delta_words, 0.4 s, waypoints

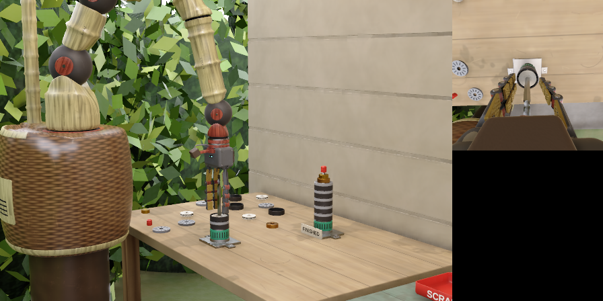R -26 464 1937, 0 100 0, 53 0 -85, 56. Base. Camera 581, 0 15 99, 100 1 0

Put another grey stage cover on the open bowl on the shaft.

R left 11 up 119 away 7 tipaway 0 B500500500
